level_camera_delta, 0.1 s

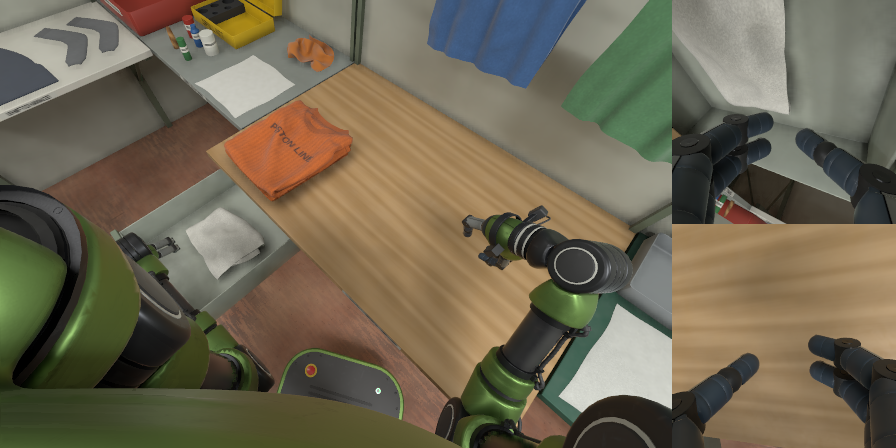R 306 576 284, 2 93 36, 66 26 -71, 39, tips 0 -28 145, 12 27 146, -12 28 147. L -479 768 354, 4 80 60, -83 36 -42, 18, tips 0 18 145, 12 -17 146, -12 -17 146. Base. Head 15 60. Camera 1557, 0 87 50, 100 0 0

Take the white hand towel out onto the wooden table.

R500500500500500500501t500500500i500500500m500500500 L504499512512484488502t500501500i500499500m500499500 E500500
